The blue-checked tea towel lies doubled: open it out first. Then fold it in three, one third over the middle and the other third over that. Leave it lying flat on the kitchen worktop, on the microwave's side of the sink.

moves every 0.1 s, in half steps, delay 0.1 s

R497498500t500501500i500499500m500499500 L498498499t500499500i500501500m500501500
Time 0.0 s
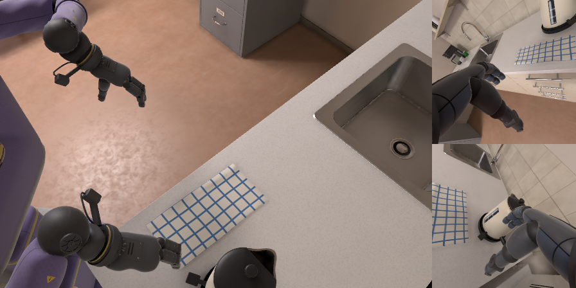C557 R472671299499600500600501494083t517489604i526592607m507592607e407658245 L445674399500600500400500506083t517511604i526408607m507408607e397659465

R499500502500502500500 L504500495
R501504506 L513502490500502500500
R503510512500506500500t500502501i500497500m500497500 L530506480501506498500t500498501i500503500m500503500
R508518519501510498500t500503501i500499500m500499500 L550512467501510498500t500497501i500501500m500501500
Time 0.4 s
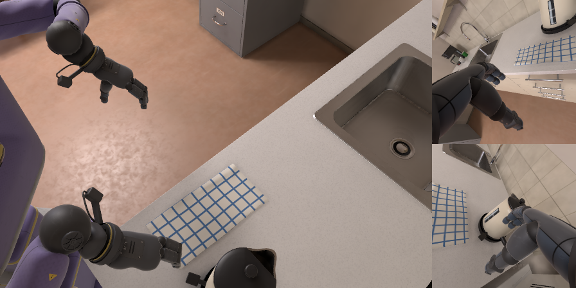C557 R473672300499600500600501492083t517490604i526590607m507590607e407658247 L448675396500600500400500508083t517510604i526410607m507410607e400660463

R512524524500514497500t500506501i500495500m500495500 L567518458498512499500t500495501i500505500m500505500
R514528531500516497500t500503501i500499500m500499500 L579522452498514499500i500501500m500501500
R516530532500516497500t500509502i500494501m500497501 L584524448500516497500t500490502i500506501m500503501
R516532532500516497500t500505500i500494500m500494500 L587524445501516496500t500495500i500506500m500506500
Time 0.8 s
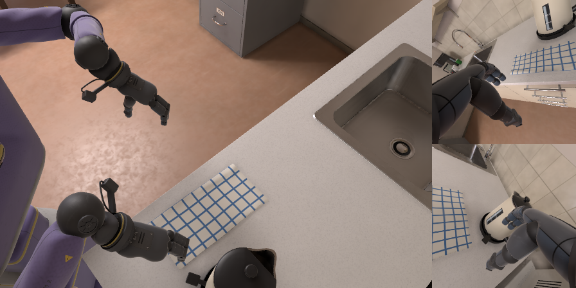C557 R476678306501600500598499482077t517495606i526588607m507588607e409660252 L463679388500600500401500517077t517505606i526412607m507412607e405663455

R517536530500518497500t500503500i500490500m500490500 L584528445500516497500t500496500i500510500m500510500
R520542527500518497500t500501499i500496500m500496500 L583532447500516497500t500498499i500504499m500504499
R523552522498516499500t500503500i500499500m500500499 L581540449500516497500t500497500i500504500m500504500
R527560518498514499500t500510501i500494500m500498500 L580546450500516497500t500495500i500505500m500505500
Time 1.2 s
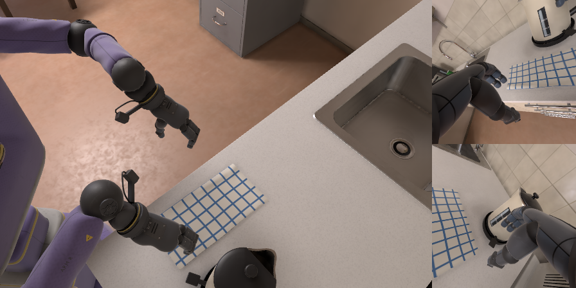C557 R481687312502600499595498469065t517500606i526580607m507580607e411663260 L482686377502600499404502528063t517499606i526420606m507420606e414665442

R528566513500514497500t500503500i500495500m500495500 L577550451500514497500
R530568510500516497500t500502500i500499500m500499500 L576552452500514497500t500495500i500506500m500506500
R527564508500514497500t500505500i500495500m500498500e503510540 L568550456500514497500i500505500m500505500
R521554508501512498500t500501499i500494500m500494500 L559542462498512499500t499497500i500505500m500505500
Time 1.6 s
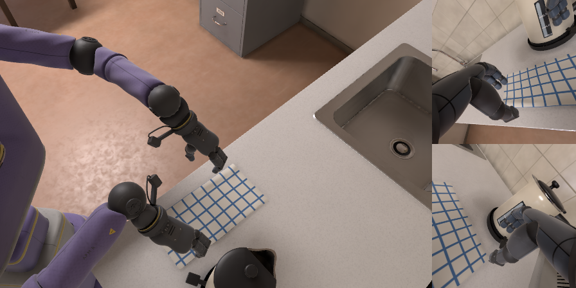C557 R488704315503600498591497458056t517506606i526577607m507577607e412668271 L501699365503600499408503540051t517493606i526427607m507427607e421664421

R515540506501510498500t500507499i500490500m500490500 L545532471498508499500t500497500i500505500m500505500
R511528506t500506500i500495500m500495500 L530520480500506497500t500497500i500504500m500504500
R505514504498502499500t500503500i500495500m500495500 L513510490t500497500
R500502500t500499500i500499500m500499500 L504500495t500496500
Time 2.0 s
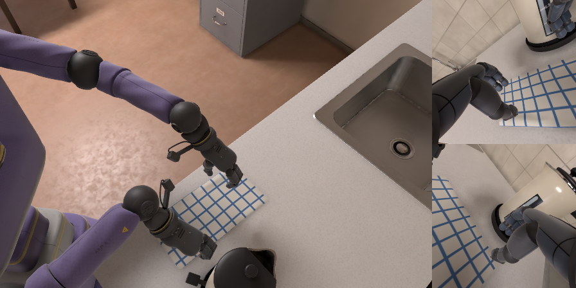C557 R491711316503600498589496454042t517512606i526569607m507569607e412669276 L509704361503600498410503544044t517490606i526432607m507432607e423662410

Rt500506499i500494499m500496499 Li500503500m500502500
Rt500502500i500499500m500499500 Lt500490499i500508498m500505499
Rt500507499i500494499m500496499 Lt500497499i500503499m500502499
Rt500499500i500501500m500501500 Lt500501500i500498500m500498500
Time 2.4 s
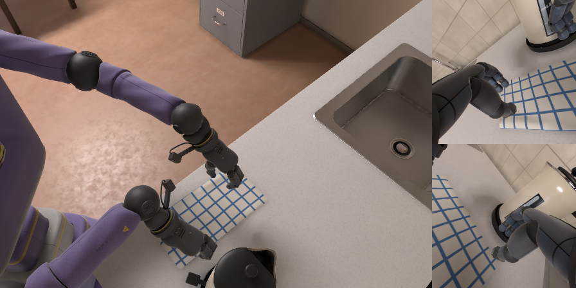C557 R491711316503600498588496453035t517515606i526566607m507566607e412669276 L509704360503600498410504544031t517483605i526436606m507436606e423661408

hold
R496496499 L492494501
R496494499
hold
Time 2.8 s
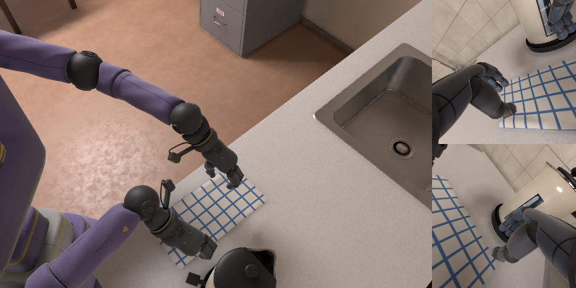C557 R491711316504600498588496453037t517514606i526567606m507567606e412669276 L509704361503600498410504544039t517487606i526433606m507433606e423662409

hold
hold
R497498500e504490501
Re509476494
Re514464491
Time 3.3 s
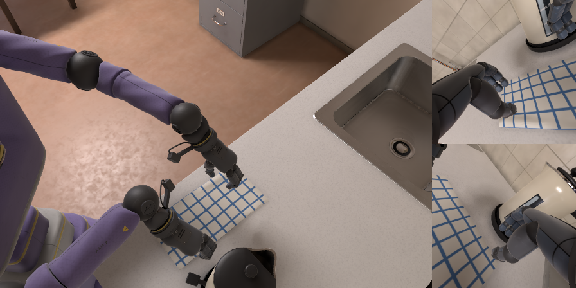C557 R491711317504600498588496453037t517514606i526567606m507567606e412667275 L509704361503600498410504544039t517487606i526433606m507433606e423661409

Re516460489
R497496500e515458494
Re514460498
Re513458500
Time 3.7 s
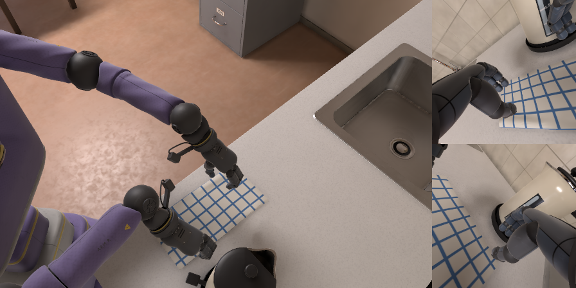C557 R491711316504600498588496453037t517514606i526567606m507567606e415660273 L509704361503600498410504544039t517487606i526433606m507433606e423662409

Re512458501
Re511456506
R497496500502500501500e510458510
Re509460512
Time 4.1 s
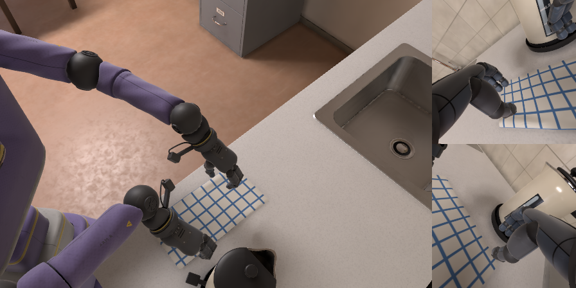C557 R491711316504600498588496453037t517514606i526567606m507567606e417651273 L509704361503600498410504544039t517487606i526433606m507433606e423662409

Re508460516
Re505460516
R497496500e504462521
Re505464526
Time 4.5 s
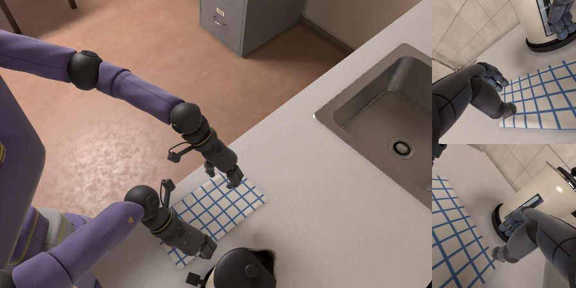C557 R491711316503600498588496453037t517514606i526567606m507567606e419640276 L509704361503600498410504544039t517487606i526433606m507433606e423661409

R497496500e502464527
Re501466528
Re500470530
Re499472534
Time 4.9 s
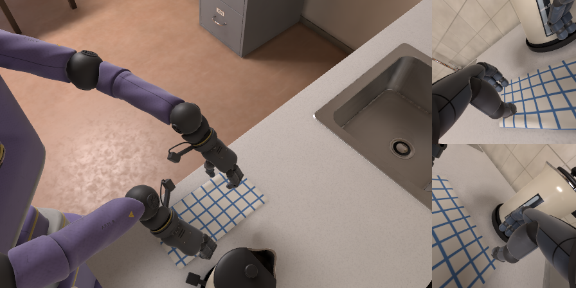C557 R491711316503600498588496453037t517514606i526567606m507567606e420631281 L509704361503600498410504544039t517487606i526433606m507433606e423662409

Re497474533
hold
hold
hold
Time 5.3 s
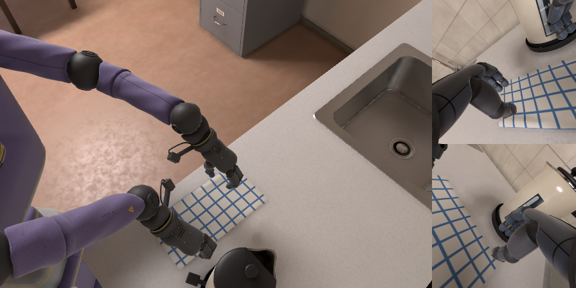C557 R491710317503600498588496453037t517514606i526567606m507567606e419627285 L509704361503600498410504544039t517487606i526433606m507433606e423662409

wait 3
L497496500
hold
R497496498e500504503 Le504500498
Re502504501 L496496499e506504502
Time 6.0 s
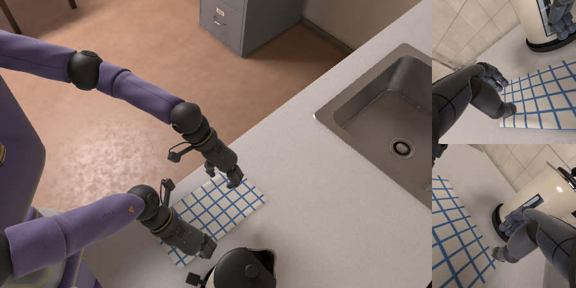C557 R491710316503600498588496453037t517514606i526567606m507567606e419627285 L509704361503600498410504544039t517487606i526433606m507433606e423662410

R497496500e501506498 Le506508502
R497494500e502508497 Le506510502
Re502508497 Le506514502
Re504510495 Le508516503
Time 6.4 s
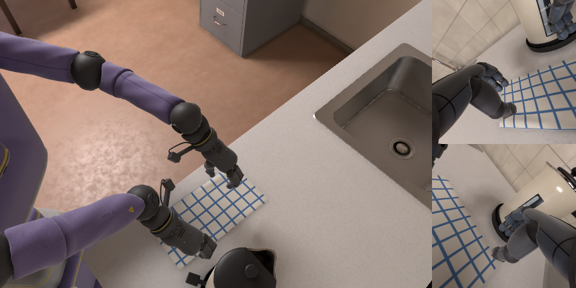C557 R491710316503600498588496453037t517514606i526567606m507567606e420627284 L509704361503600498410504544039t517487606i526433606m507433606e424665411

Re502510494 L497494500e508516503
R497494500e502510494 Le509518504
Re503512492 L497494500e509520504
Re503514492 Le510522503
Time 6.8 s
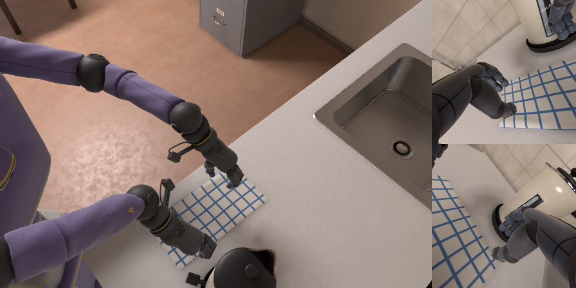C557 R491710317503600498588496453037t517514606i526567606m507567606e420629283 L509704361503600498410504544039t517487606i526433606m507433606e426669414

Re503514492 Le512524504
Re503514492 Le514526505
Re502516491 Le514526505
Re503516490 Le515526504
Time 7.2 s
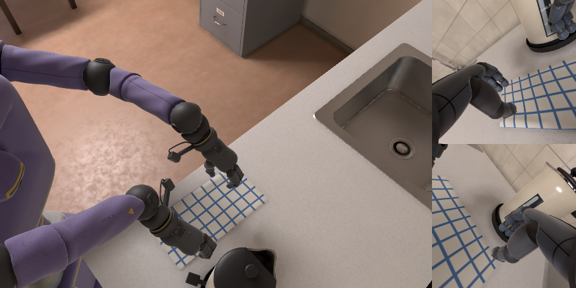C557 R491710316503600498588496453037t517514606i526567606m507567606e420631281 L509704361503600498410504544039t517487606i526433606m507433606e428675416

Re503518490 L497494500e515526504
Re502518491 Le515526504
Re502518491 Le516526502
R496496499e503520490 Le517526500
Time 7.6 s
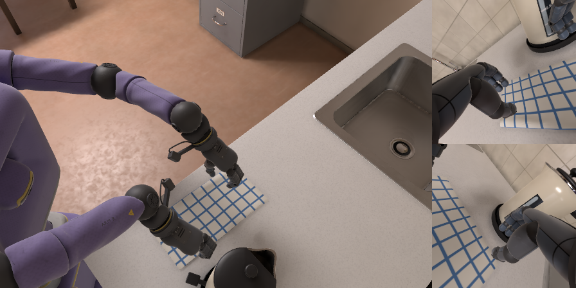C557 R491710316503600498588496453037t517514606i526567606m507567606e420634278 L509704361503600498410504544039t517487606i526433606m507433606e432681417

Re503522490 Le517526500
Re503522490 Le517526500
Re503522492 Le517526500
Re503524492 Le518524499
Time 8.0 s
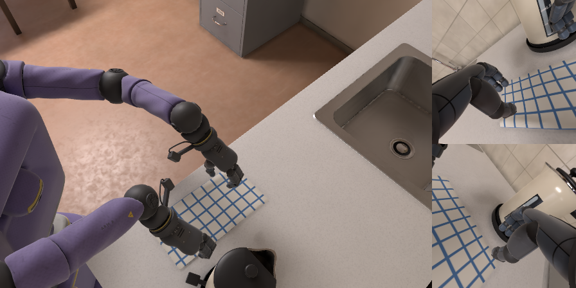C557 R491710316503600498588496453037t517514606i526567606m507567606e420636276 L509703361503600498410504544039t517487606i526433606m507433606e434685418

Re504524491 Le518526499
Re504526491 L499496502e518526499
Re504526491 Le520524497
R497498500e503526492 Le518524496
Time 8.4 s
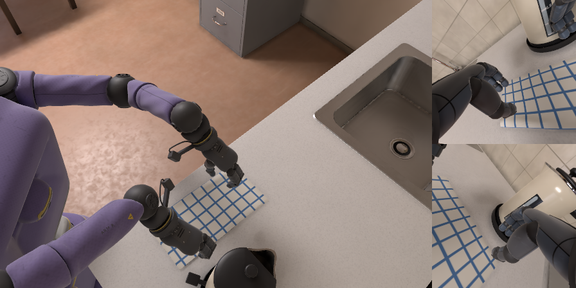C557 R491710316503600498588496453037t517514606i526567606m507567606e420640274 L509703361503600498410504544039t517487606i526433606m507433606e438691419

Re505524494 Le518524496
Re505526494 Le518522496
Re505526494 L498498499500498500500e518522496
Re505528494 Le518522496
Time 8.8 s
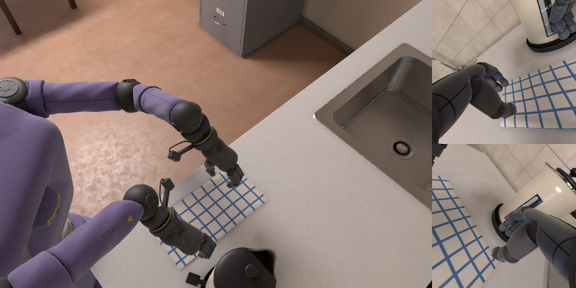C557 R491710316503600498588496453037t517514606i526567606m507567606e420646271 L509703361503600498410504544039t517487606i526433606m507433606e443697419

Re505528494 Le519522494
R497498500e505526494 L496498499e518522496
Re505524496 Le515518496
Re505522496 Le514514495
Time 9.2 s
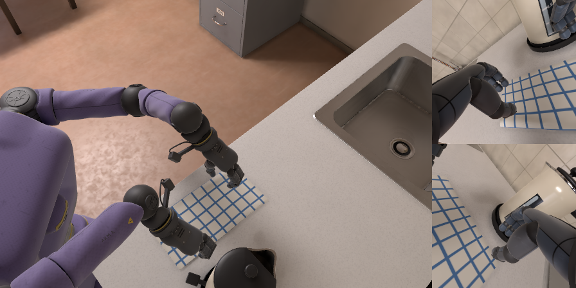C557 R491710316503600498588496453037t517514606i526567606m507567606e420651270 L509704361503600498410504544039t517487606i526433606m507433606e447702419

Re507520498 L499498502e512514494
Re507518498 Le509512494
R497500500e507518498 Le509510494
Re506516499
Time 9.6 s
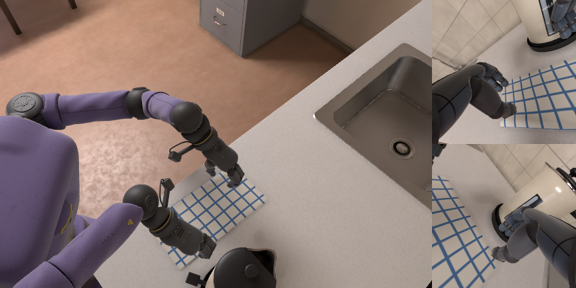C557 R491710316503600498588496453037t517514606i526567606m507567606e421654269 L509704361503600498410504544039t517487606i526433606m507433606e449704418

L498500499
Re506510502 Le504506495
R498498499
hold
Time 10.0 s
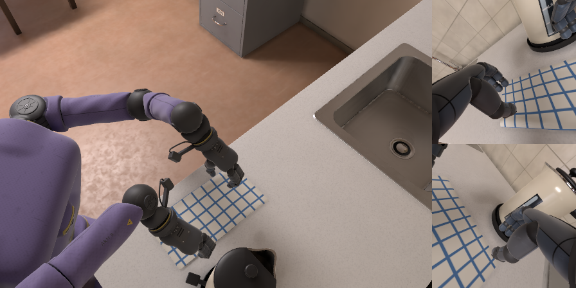C557 R491710316503600498588496453037t517514606i526567606m507567606e421655268 L509704361503600498410504544039t517487606i526433606m507433606e450705418

hold
hold
R497500500
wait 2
R497500500 L502502497
R497504500500502500500e512516497 L509506494
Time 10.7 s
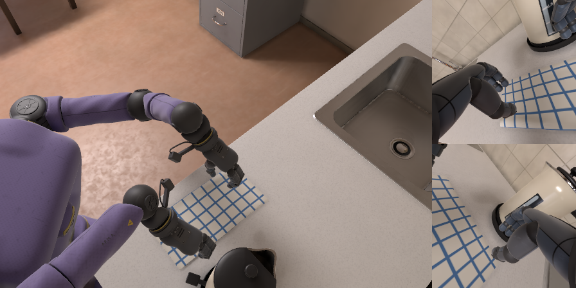C557 R491710316503600498588496453037t517514606i526567606m507567606e421655268 L509704361503600498410504544039t517487606i526433606m507433606e450705418

R497510500e516522495 L522516487500502500500
R496514499500504500500t500501500i500499500m500499500e515520494 L536524482
R494518501501506498500e518522496 L546530475500502500500
R492524501501506498500e524528495 L555536471501502498500
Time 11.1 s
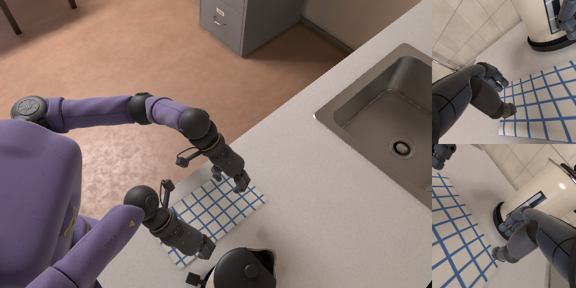C557 R491713316503600498587496452037t517514606i526567606m507567606e423657267 L514708358503600498410503544039t517487606i526433606m507433606e450706414

R493528500500506500500e526534495 L555542471501502498500
R494528501500506500500e526536495 L549540475500502500500
R496530502500504500500e522532497 L536538482500502500500
R496528502500502500500 L521534488
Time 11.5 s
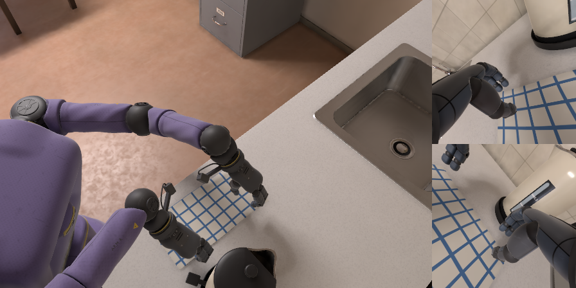C557 R490720317503600498585496447036t517515606i526566606m507566606e428664265 L528717352502600498411503546039t517487606i526433606m507433606e450704401

R496526499 L509530494
R497522500 L501524498
R497516500 L497516500
R498514499 L498510499
